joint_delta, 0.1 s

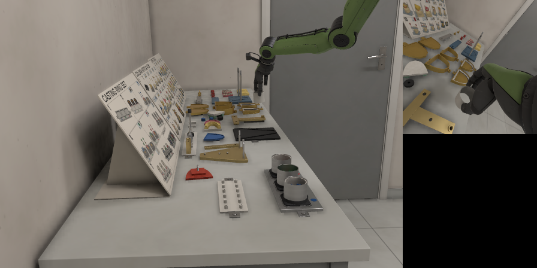R joints 17 35 63 -64 69, 506 -546 121, 7 1 -100, 29 -96 2, 42, tips 15 17 124, 24 74 126, 6 74 125, -10 40 59. Torso joints 928. Base. Camera 218 1015 406, 33 -90 -28, -94 -33 -4

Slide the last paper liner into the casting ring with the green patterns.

R454482626435425485t501507499i500496500m500497499r500501499 B500500500
